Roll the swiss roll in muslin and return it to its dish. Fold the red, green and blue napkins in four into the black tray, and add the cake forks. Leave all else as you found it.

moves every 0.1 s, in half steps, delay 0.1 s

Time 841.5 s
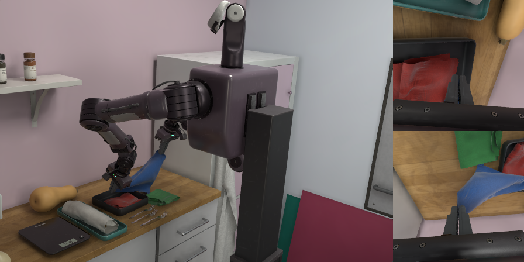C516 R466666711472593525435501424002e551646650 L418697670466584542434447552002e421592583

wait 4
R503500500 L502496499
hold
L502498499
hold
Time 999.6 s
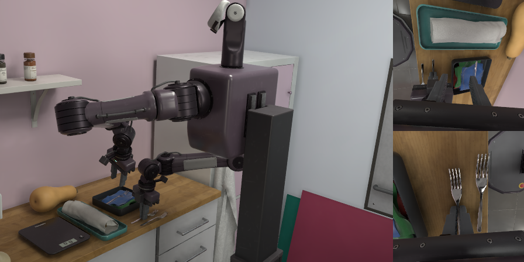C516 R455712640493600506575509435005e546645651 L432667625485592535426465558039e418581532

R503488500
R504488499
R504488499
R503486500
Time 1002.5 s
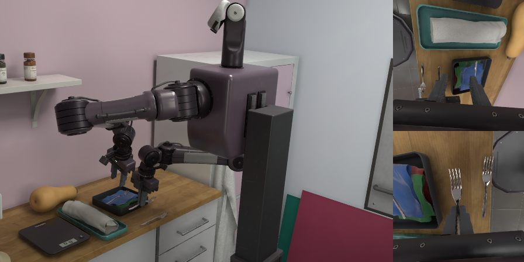C516 R452698643488599510576516437005e547645651 L432667625485592535426465558039e418581532

R482496523500498500500
R478498525
R476498529500498500500
R475496530
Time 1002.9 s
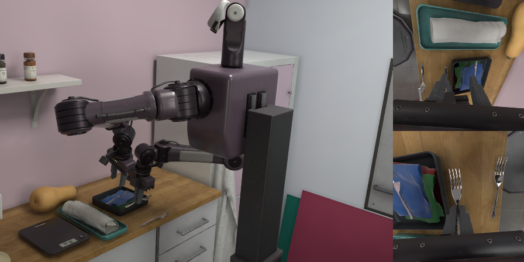C516 R447698648488599510576515437005e542644652 L432667625485592535426465558039e418581532

R473496531500498500500
R473496531
R473496531500498500500
R473496531500496500500
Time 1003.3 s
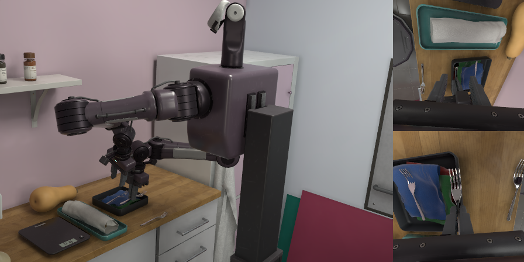C516 R441698655488599509577515438005e536642653 L432667625485592535426465558039e418581532

R473498531
R475498530
R477496526500498500500
R480496524
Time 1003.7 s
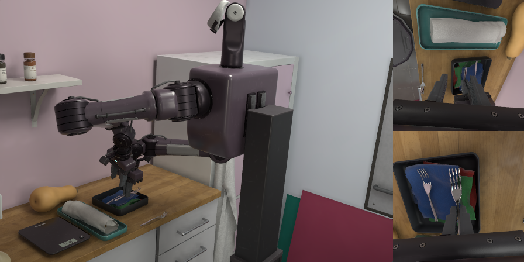C516 R434698661489599509579515440005e529639656 L432667625485592535426465558039e418581532

R483496521
R487498516
R489498512
R494500509
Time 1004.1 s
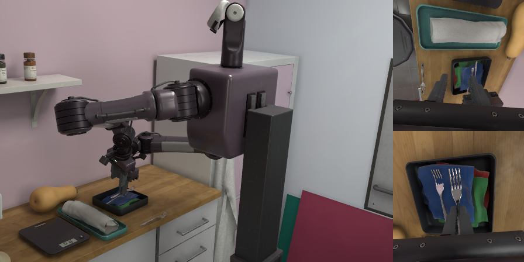C516 R429697666489599509579514441005e524635658 L432667625485592535426465558039e418581532

R495502506
R496506505
R496510505
R496512505
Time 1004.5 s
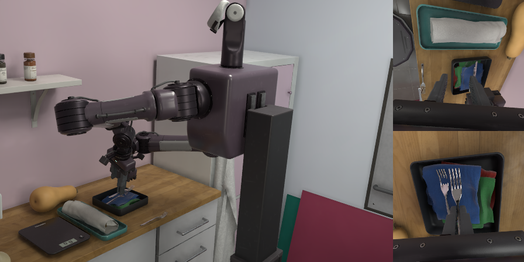C516 R427698668489599509579514441005e522634659 L432667625485592535426465558039e418581532

R498510504
R501510502
R503510500
R503508500
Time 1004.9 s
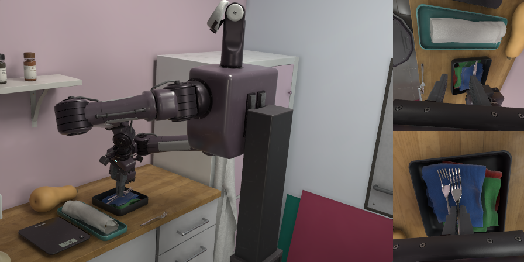C516 R426701668489599509579514441005e521633660 L431667625485592535426465558039e418581532

R503506500
R503506500
R503506500
R503506500
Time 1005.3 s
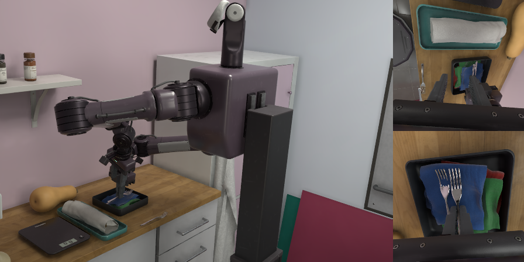C516 R426704668489599509579514441005e520633660 L432667625485592535426465558039e418581532

R503504500
R504504499
R504504499
hold
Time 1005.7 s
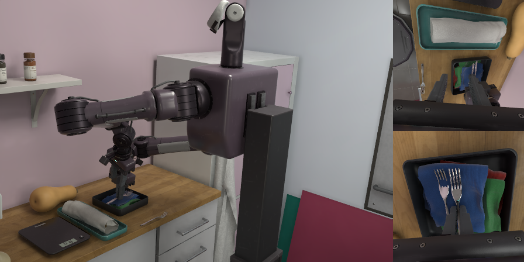C516 R426705668488599509579514441005e520633660 L432667625485592535426465558039e418581532

hold
R503498500
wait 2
R504500499
R504502499
R503504500
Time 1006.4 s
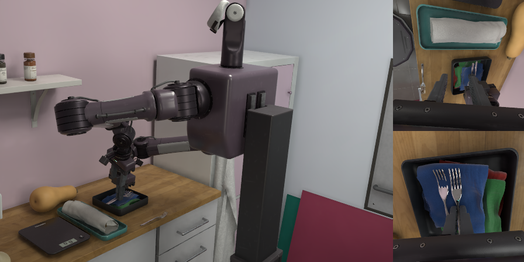C516 R426706668488599509579514441005e520632660 L432667625485592535426465558039e418581532

R503504500
hold
R504502499500498500510
R504502499500498500505
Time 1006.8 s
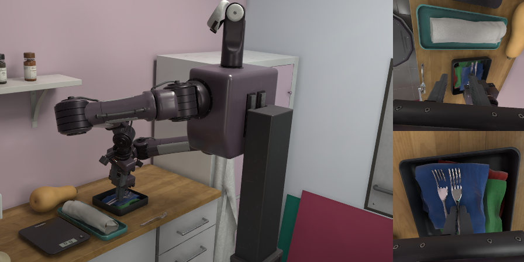C516 R426707668489599509579514441005e519632660 L432667625485592535426465558039e418581532

R503500500500500500500
R503498500
hold
hold
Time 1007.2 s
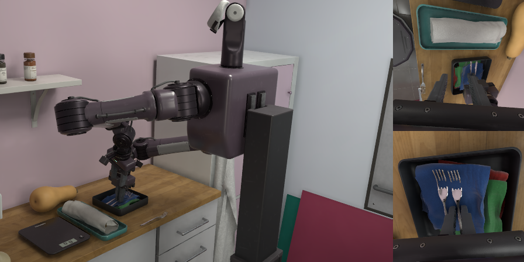C516 R426707669489599509579514441009e519632660 L432667625485592535426465558039e418581532

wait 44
R504498499500500500506
hold
hold
hold
